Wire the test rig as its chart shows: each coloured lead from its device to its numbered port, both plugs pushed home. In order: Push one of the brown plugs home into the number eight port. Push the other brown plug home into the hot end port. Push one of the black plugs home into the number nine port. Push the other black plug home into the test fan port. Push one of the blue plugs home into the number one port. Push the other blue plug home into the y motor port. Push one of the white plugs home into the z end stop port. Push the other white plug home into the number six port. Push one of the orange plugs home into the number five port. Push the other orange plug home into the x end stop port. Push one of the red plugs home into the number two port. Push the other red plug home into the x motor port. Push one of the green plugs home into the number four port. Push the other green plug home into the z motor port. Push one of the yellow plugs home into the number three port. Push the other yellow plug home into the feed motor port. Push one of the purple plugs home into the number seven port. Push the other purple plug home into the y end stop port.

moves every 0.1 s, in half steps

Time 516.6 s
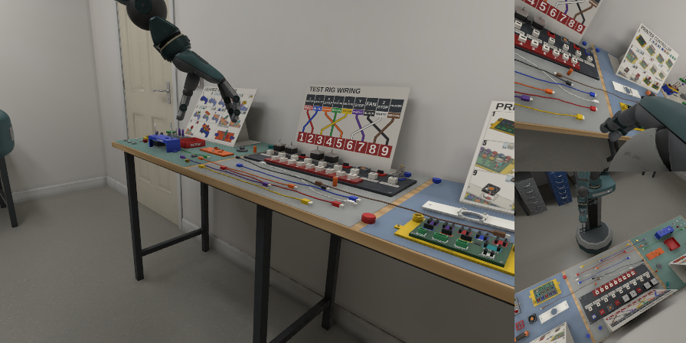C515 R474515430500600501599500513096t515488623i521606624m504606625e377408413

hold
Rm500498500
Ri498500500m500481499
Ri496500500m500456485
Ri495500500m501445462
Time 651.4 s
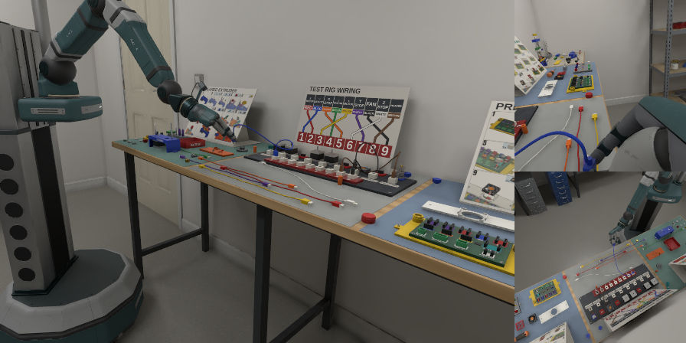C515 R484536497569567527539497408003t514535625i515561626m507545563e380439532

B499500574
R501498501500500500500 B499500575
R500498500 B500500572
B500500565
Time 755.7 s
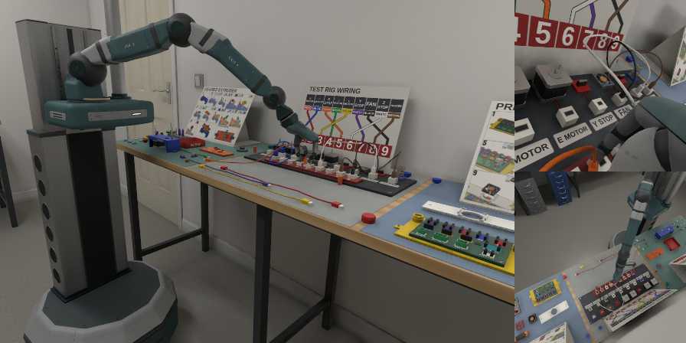C515 R545559519502598518595503470006t515532624i515561626m506543574e441458519

Rt500504500i501493500
Rt500504500i501493500
Rt499500500i500497499
Rt500505498i501493497m500500499
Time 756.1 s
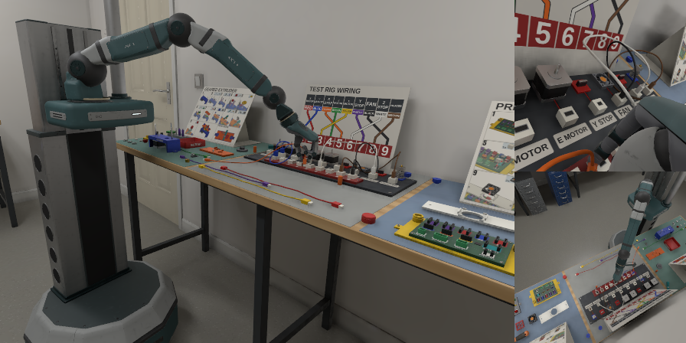C515 R545559519502598518595503470003t515532625i516557626m506543574e441458519

Rt501511496i502489495m500500497
Rt501516495i502486495
Rt501515495m500500497
Rm500500497
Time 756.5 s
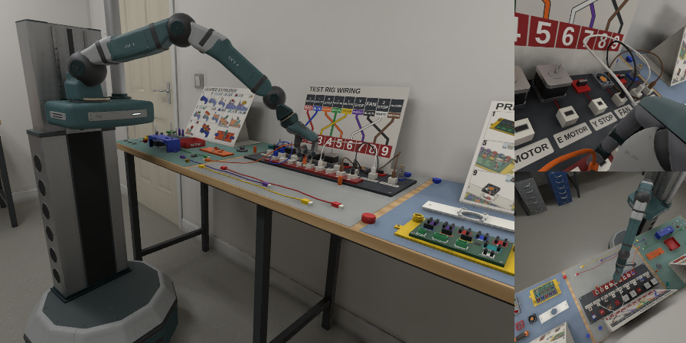C515 R545559519502598518595503470000t515534624i516556626m506544570e441458519

Rm500500497
R500488500t501513496m500500497
R500466500
R500452500m500500497
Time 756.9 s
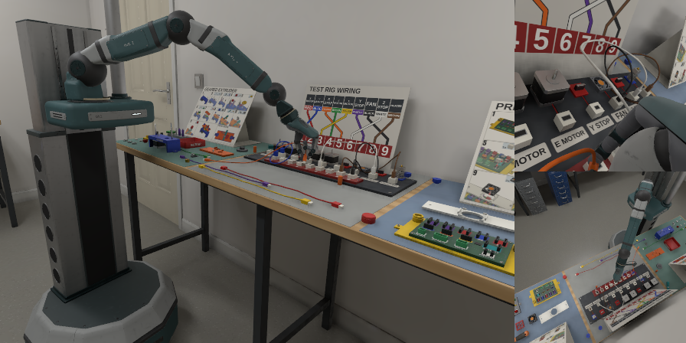C515 R545555519502598518595503470000t515535624i516556626m507544567e441457519

R500452500
R500466500m500500497
R500482500
hold
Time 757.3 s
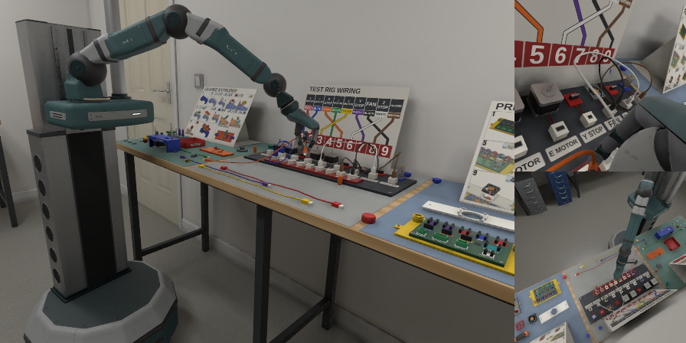C515 R545549519502598518595503470001t515535624i516556626m507544564e439453519

Rm500501498
hold
R496488496501504499500
R489466488504508496500
R478448477507514493500
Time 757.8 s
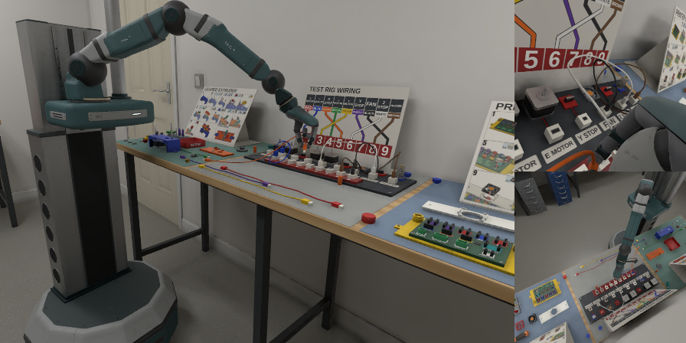C515 R544545518505598520594502467001t515535624i516556626m507545563e437450519

R470444468510522490500
R463454460515526489500
R461468457516528488500
R459482456516528488500
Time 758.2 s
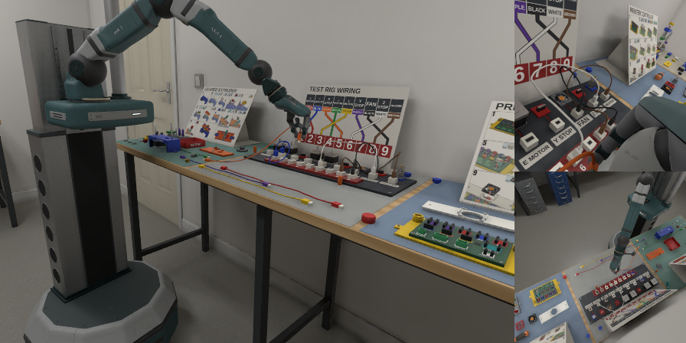C515 R537536510517594528587499450001t515535624i516556626m507545563e430438516

R459494456518528487500
R459500456516528485500
R459502456516528485500
R459502456518526487500
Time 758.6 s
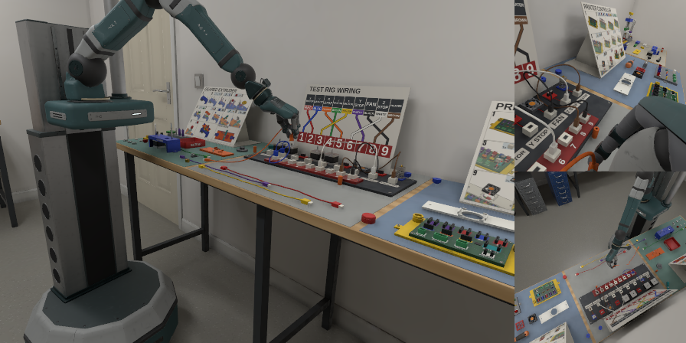C515 R529536502533588534575498434001t515535624i516556626m507545563e425433513

R459502456518528487500
R461502460516526485500
R465502462515522486500
R470502468512518489500
